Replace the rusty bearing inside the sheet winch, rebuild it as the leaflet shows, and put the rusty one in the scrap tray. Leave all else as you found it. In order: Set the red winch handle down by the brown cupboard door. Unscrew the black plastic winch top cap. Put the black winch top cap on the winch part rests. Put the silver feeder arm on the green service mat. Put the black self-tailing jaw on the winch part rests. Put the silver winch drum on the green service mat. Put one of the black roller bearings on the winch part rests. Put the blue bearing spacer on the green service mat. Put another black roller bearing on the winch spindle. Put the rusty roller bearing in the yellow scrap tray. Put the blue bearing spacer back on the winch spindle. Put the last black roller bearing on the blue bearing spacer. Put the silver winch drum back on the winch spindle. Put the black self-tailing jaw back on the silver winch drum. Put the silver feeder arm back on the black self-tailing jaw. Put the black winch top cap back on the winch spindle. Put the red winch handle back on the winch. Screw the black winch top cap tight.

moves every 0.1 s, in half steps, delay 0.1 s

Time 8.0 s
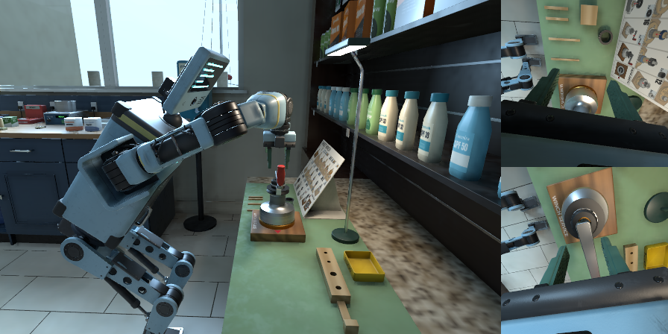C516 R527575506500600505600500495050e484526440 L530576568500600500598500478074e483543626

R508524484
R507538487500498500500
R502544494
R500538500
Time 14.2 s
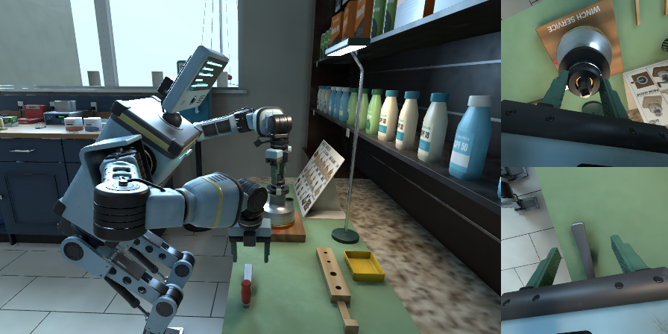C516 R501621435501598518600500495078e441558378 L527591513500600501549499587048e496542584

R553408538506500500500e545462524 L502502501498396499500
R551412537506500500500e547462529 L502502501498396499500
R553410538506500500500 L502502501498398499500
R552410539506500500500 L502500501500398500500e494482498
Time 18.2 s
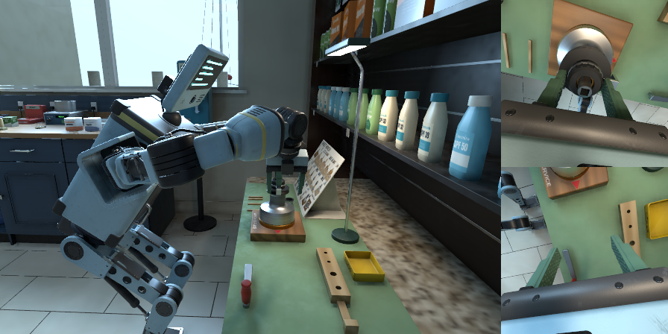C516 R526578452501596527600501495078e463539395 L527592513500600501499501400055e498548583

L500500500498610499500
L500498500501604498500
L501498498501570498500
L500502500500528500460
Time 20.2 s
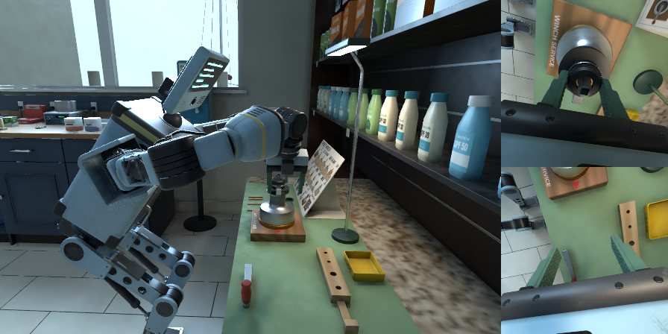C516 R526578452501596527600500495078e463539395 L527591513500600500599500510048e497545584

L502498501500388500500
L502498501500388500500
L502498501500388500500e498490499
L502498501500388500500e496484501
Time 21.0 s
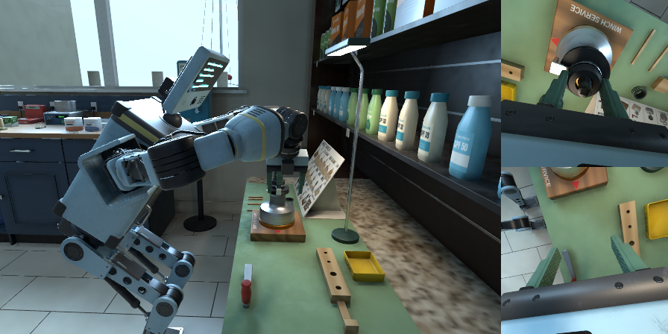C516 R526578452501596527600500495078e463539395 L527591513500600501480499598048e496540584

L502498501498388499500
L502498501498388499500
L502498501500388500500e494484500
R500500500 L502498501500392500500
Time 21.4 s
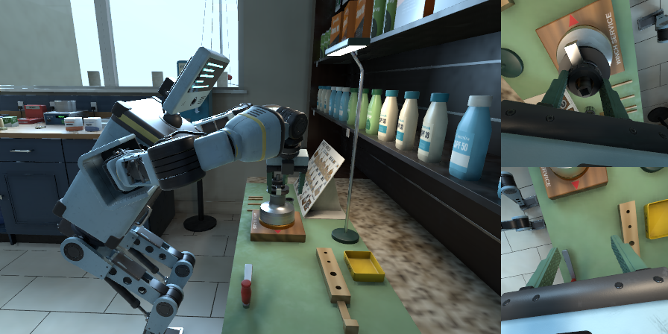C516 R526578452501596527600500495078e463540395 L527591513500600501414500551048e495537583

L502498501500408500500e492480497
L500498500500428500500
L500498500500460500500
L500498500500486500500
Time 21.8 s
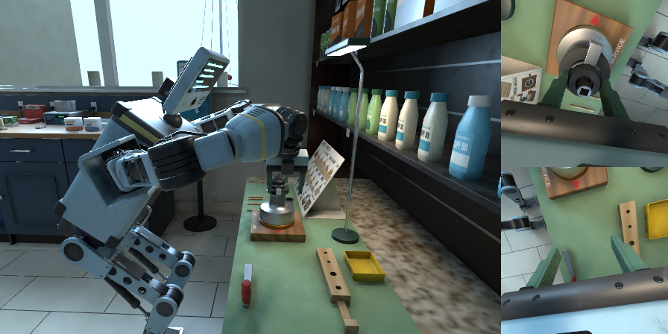C516 R526578452501596527600500495078e463540395 L527591513500600501400500491048e494533583

hold
hold
L500498500500536500514
L500498500500572500507
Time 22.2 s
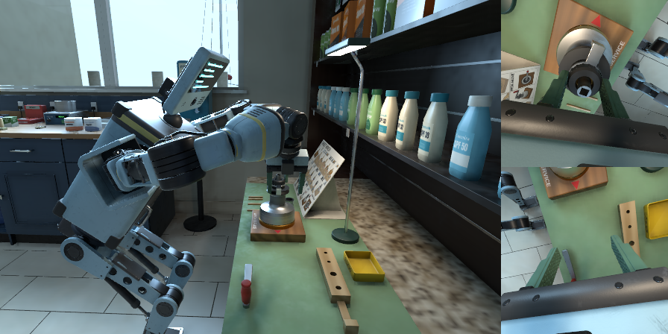C516 R526578452501596527600500495078e463540395 L527591513500600501400500492049e494533582

L502500501500594500500e503510503
L501502503500606500500
L500500500500610500500
L498502499500612500500e506518502
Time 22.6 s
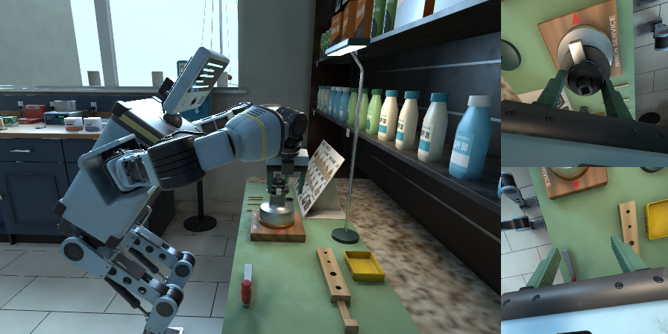C516 R526578452501596527600500495078e463540395 L527591513500600500420500560055e495536583

L500500500500612500500
L500500500500612500500e504514501
L500500500500612500500
L500500500500612500500e502508501
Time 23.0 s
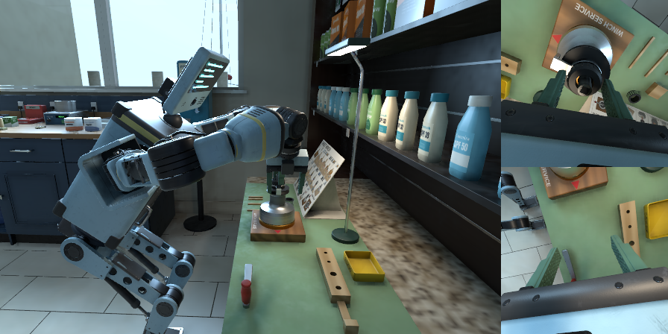C516 R526578452501596527600500495078e463540395 L527591513500600500491500600055e496539584

L500500500500610500500
L500500500501610498500
L500502500500612500500e502510501
Re498496499 L500502500500612500500
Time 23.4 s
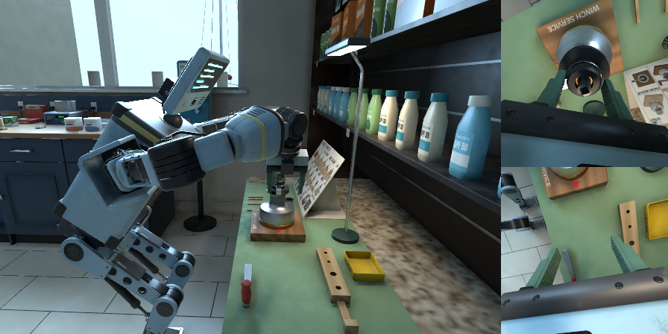C516 R526578452501596527600500495078e463540395 L527591513500600500568500574055e496542584

L500498500500612500500
L500498500500612500500
L500502500500612500500
L500502500500612500500
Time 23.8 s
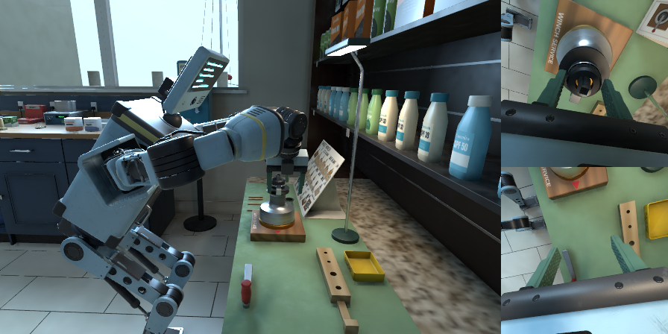C516 R526578452501596527600500495078e463539395 L527591513500600500600500499055e497544584

L500500500500612500500e502504501
L500500500501610498500
L500500500499610497500
L500502500500612500500e501510503
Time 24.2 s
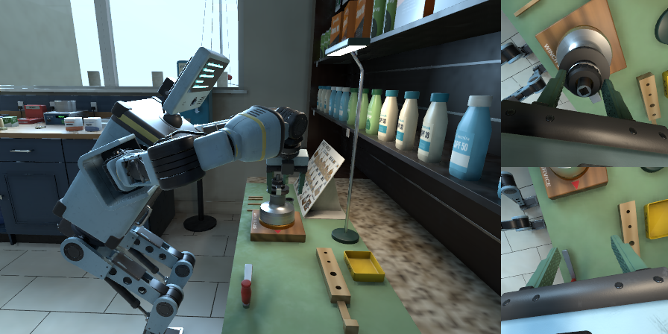C516 R526578452501596527600500495078e463539395 L527591513500600501567500426055e497546584

L500500500500612500500
L500498500500612500500e500502500
L500498500500612500500
L500500500500610500500
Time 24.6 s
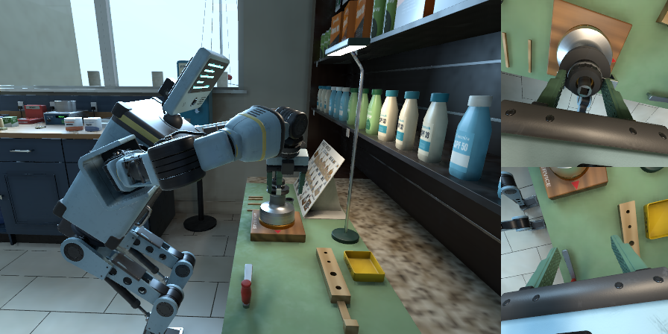C516 R526578452501596527600500495078e463540395 L527591513500600500489500401055e498548584

L500504500500612500500e501510503
Re498498499 L500500500500604500500
L500498500500568500500
L501496498498528499460
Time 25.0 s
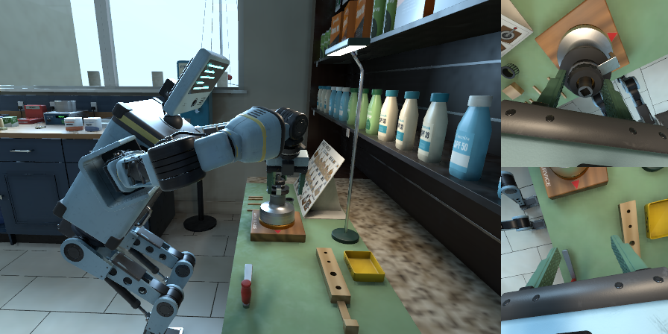C516 R526578452501596527600500495078e463540395 L527591513500600501423500436055e498549583

L500504500500498500460
L502502501500474500460
L502500501500438500490
L502500501500404500490
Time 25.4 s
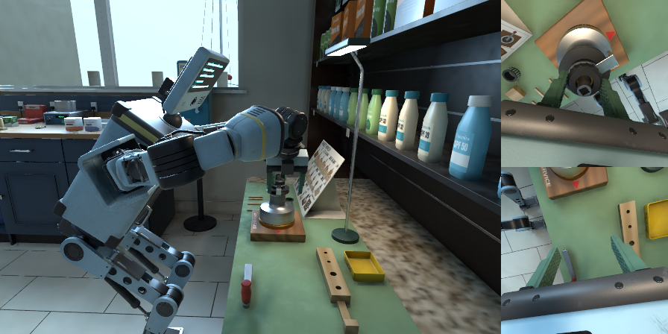C516 R526578452501596527600500495078e463539395 L527591513500600500428500431049e498549583

L502500501500390500490
L502500501500386500500e499492502
Re502502501 L502500501500386500500
L502500501500386500500
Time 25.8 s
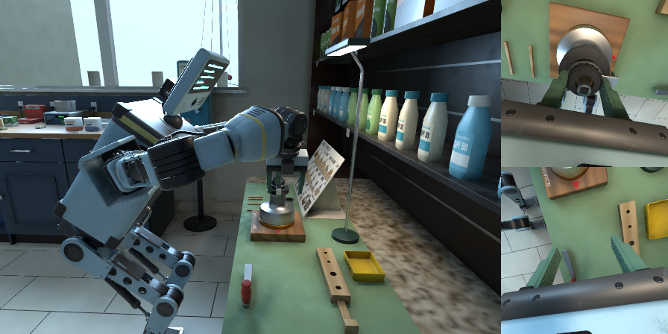C516 R526578452501596527600500495078e463540395 L527591513500600500500500400049e498548583

L502500501500388500500
L502500501500388500500
L502500501500388500500e499490502
L501500503500388500500
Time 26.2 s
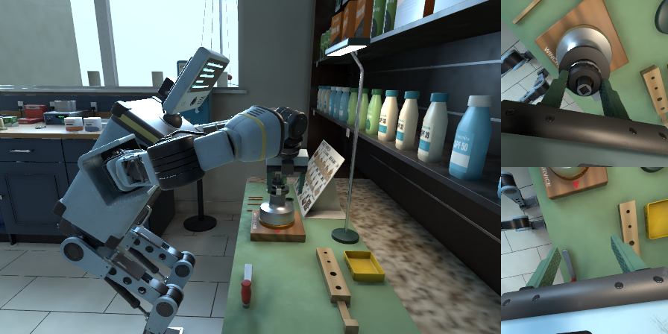C516 R526578452501596527600500495078e463539395 L527591513500600500567500426049e497547584

L501500503499388502500
L501500503499388502500e498490499
L501500503499388502500
L501500503499386502500
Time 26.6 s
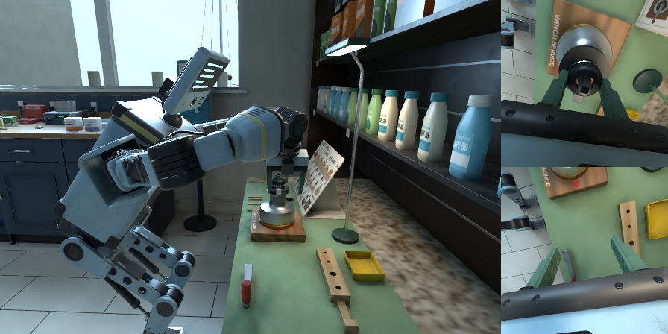C516 R526578452501596527600500495078e463539395 L527591513501600500599499510049e497545584

L501500503499388502500e498488499
L501500503499388502500
L499500502499388502500
L499500502499388502500e496484499
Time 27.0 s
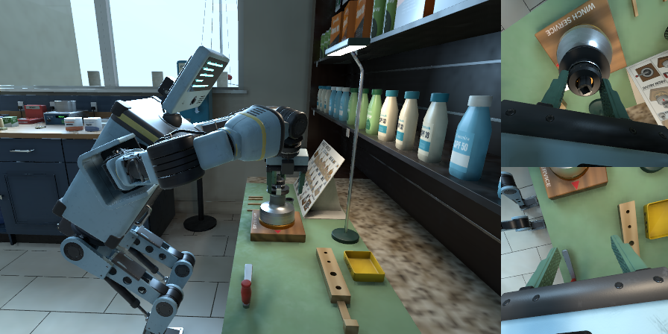C516 R526578452501596527600500495078e463539395 L527591513501600501559499581049e497542584

L500500500499388502500
L500500500499388502500
L500500500497388501500e495484502
L500500500498388499500
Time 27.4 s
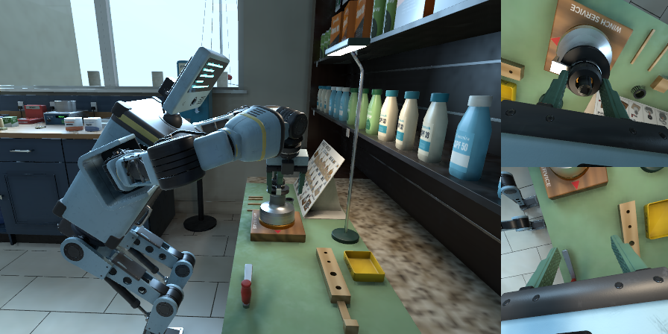C516 R526578452501596527600500495078e463539395 L527591513500600501490499599049e496540583

L500500500498388499500
L500500500498388499500
L500500500498388499500e496484501
L500500500498392499500
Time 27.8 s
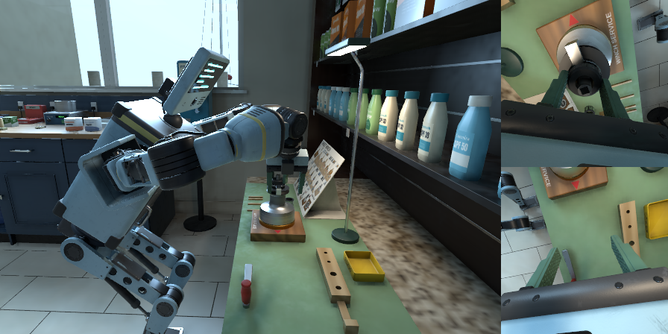C516 R526578452501596527600500495078e463540395 L527591513500600501419500559049e495537583

L500500500500408500500e494484498
L500500500500430500500
L500500500500460500500
L500500500500486500500
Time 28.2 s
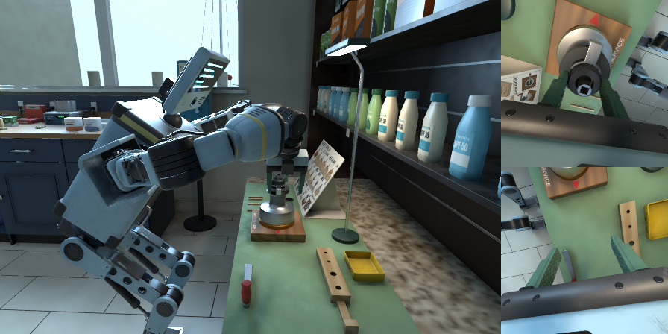C516 R526578452501596527600500495078e463539395 L527591513500600500400500492049e494534583

hold
hold
L500500500500534500514
L500500500500572500506e503510503
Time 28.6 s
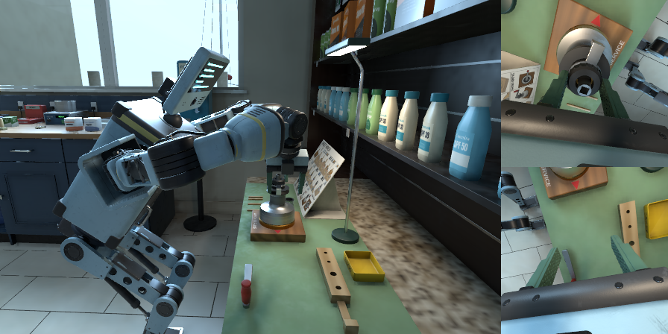C516 R526578452501596527600500495078e463539395 L527591513500600500400500492049e494533583

L502500501500594500500
L500500500500606500500e503512503
L500502500500610500500
L500500500500612500500
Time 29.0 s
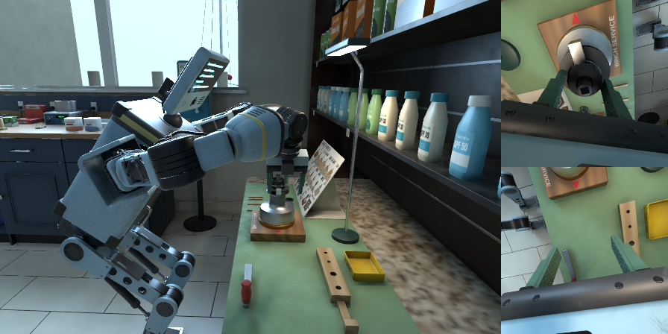C516 R526578452501596527600500495078e463539395 L527591513500600500420500560055e495536583

L500500500500612500500e503512503
L500500500500612500500
L500500500500612500500
L500502500500612500500e504514501
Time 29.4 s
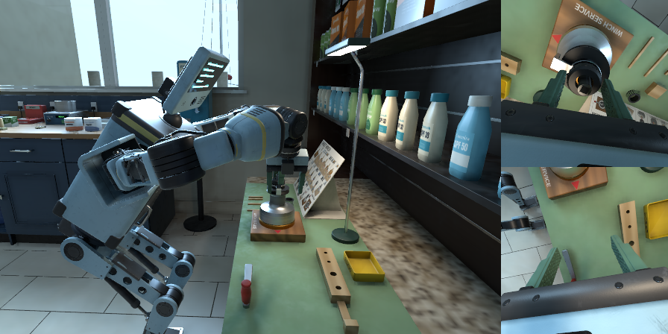C516 R526578452501596527600500495078e463539395 L527591513500600501491499600055e496539583

L502500501500610500500
L500500500500610500500
L500502500500612500500e502510501
L500500500500612500500
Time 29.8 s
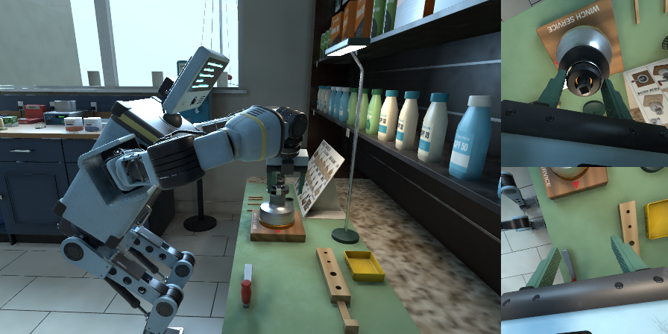C516 R526578452501596527600500495078e463539395 L527591513500600500559500581055e497543584

L500500500500612500500
L498500499500612500500e502510501
L500500500500612500500
L500500500498612499500e504504501
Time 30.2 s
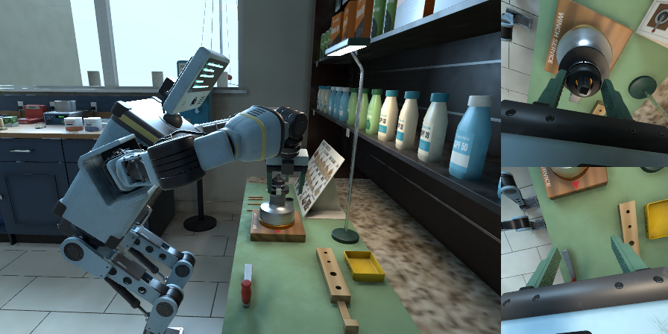C516 R526578452501596527600500495078e463539395 L527591513500600500600500499055e497545584

L500502500498612499500
L500500500501612498500
L500500500501610498500e503504499
Re500500500 L500500500500610500500
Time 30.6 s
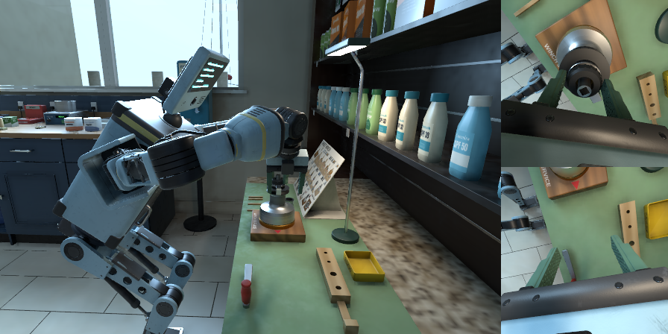C516 R526578452501596527600500495078e463539395 L527591513500600500566500425055e497547584

L500498500500612500500
L501498498500612500500
L500504500500612500500
L502500501500612500500e499506502
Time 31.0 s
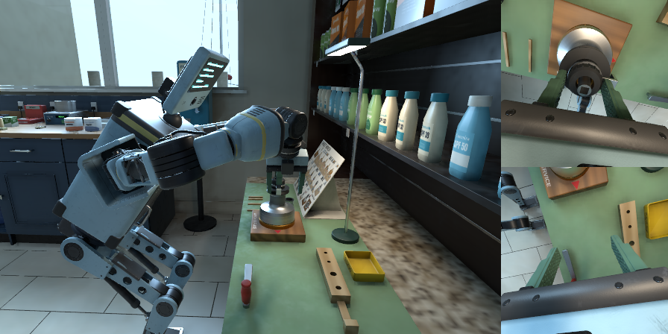C516 R526578452501596527600500495078e463539395 L527591513500600500500500400055e498548583

Re500500500 L499500502500612500500
L500500500498604499500e501506504
L500504500500568500500
L502494501501528498460
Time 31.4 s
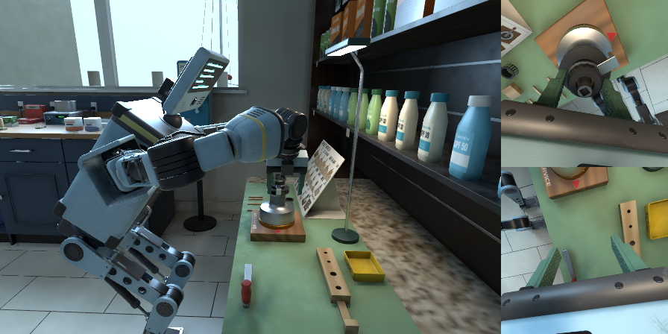C516 R526579452501596527600500495078e463540395 L527591513500600500427500432055e498550583

L498498499500498500460
L501500503500474500460
L501500503500438500490
L501500503500404500490e499494504
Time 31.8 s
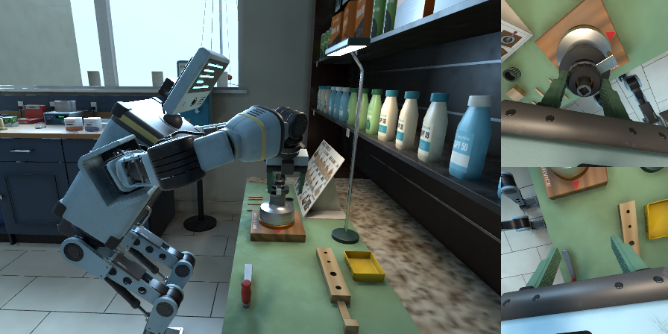C516 R526578452501596527600500495078e463540395 L527591513500600500424500435049e498550583

L502500501500390500490
L502500501500386500500e498488499
L501500503500386500500
L501500503500386500500
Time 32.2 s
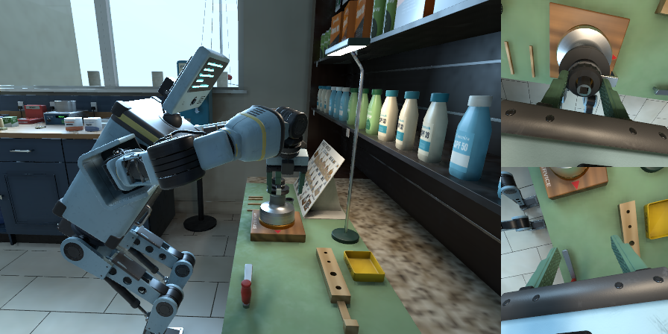C516 R526578452501596527600500495078e463539395 L527591513500600500500500400049e498548583

L501500503500386500500e499492502
L502500501500386500500
L502500501500386500500
L502500501500388500500e499490504
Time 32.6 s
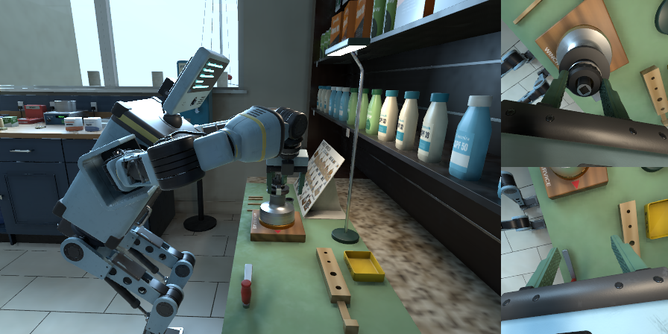C516 R526578452501596527600500495078e463540395 L527591513500600500574500433049e497547583

L502500501500388500500
Re500500500 L502500501500386500500e497486503
L502500501500386500500
L502500501500386500500
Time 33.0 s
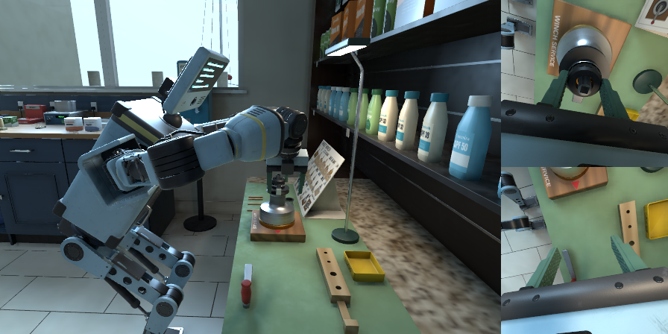C516 R526578452501596527600500495078e463539395 L527591513500600501599500510049e497545584

L502500501500386500500e497490501
L502500501500388500500
L502500501500388500500e495484502
L502500501500386500500
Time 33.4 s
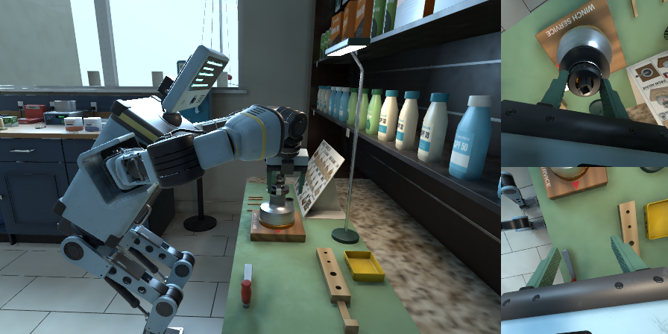C516 R526578452501596527600500495078e463539395 L527591513500600501560499580049e497543583

L502500501500386500500
L502500501498386499500e495482502
L502500501498386499500
L502500501500386500500
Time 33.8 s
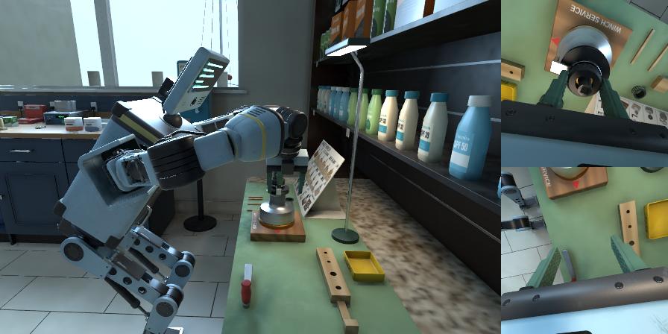C516 R526578452501596527600500495078e463539395 L527591513500600501480499598049e496540583

L502500501500388500500e496486501
L500500500498388499500
L500500500500388500500e494482500
L500500500500392500500
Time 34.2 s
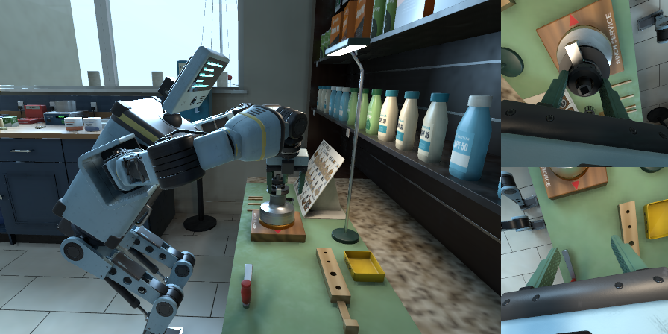C516 R526578452501596527600500495078e463539395 L527591513500600500419500559049e495537583

L500500500500408500500
L500500500500428500500e494484498
L500500500500460500500
L500500500500486500500
